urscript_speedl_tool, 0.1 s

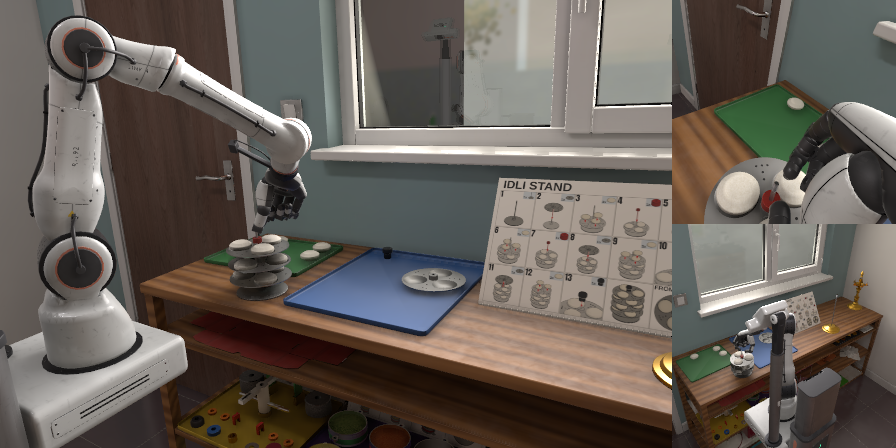R -209 329 1236, -37 93 4, 9 -1 100, 15, tips 24 41 154, 24 92 156, 9 61 105, -14 56 93, -30 56 84. Base. Camera 1312, -1 25 97, 100 6 0

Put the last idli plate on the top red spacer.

speedl(in_tool([-0.003, -0.003, -0.078, 0.00, 0.00, 0.00]), a=5)
rq_move(228)
set_thumb([0.000, 0.000, 0.000])
set_index([0.000, 0.000, 0.000])
set_middle([0.000, 0.000, 0.000])
set_ring([0.000, 0.000, 0.000])
set_little([0.000, 0.000, 0.000])
set_base([0.000, 0.000, 0.00])
